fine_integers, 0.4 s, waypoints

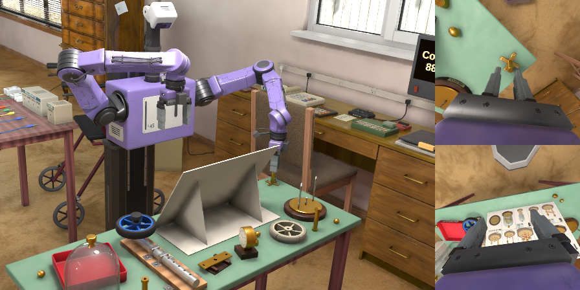R 396 -151 318, 0 0 -100, 0 100 0, 94. L 481 302 76, 1 0 -100, -50 87 0, 30. Base. Camera 1736 -1185 884, -69 64 -35, 66 75 6
39566,-15097,31818,20,31403,-9,9400,48065,30204,7631,-8091,30303,-25,2963,0,0,0

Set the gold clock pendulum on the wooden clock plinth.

39635,-15137,31793,21,31404,-10,9400,47511,30462,4665,-8099,30342,24,2963,-1,0,-1
